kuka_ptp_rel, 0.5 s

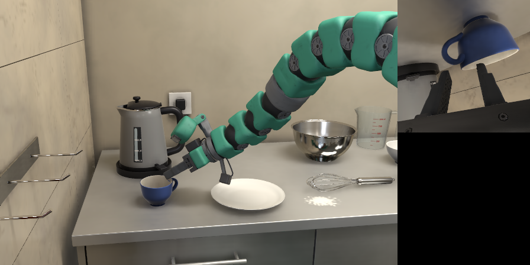R joints 25 22 -1 18 -85 -13 61, 821 -161 77, 77 33 -55, -32 94 11, 36. Torso joints 440. Camera 141 581 478, 60 -75 -28, -79 -62 -1

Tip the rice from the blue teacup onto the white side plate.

PTP_REL {A1 -0.09, A2 1.73, A3 -1.47, A4 -2.10, A5 -1.38, A6 0.59, A7 5.08}
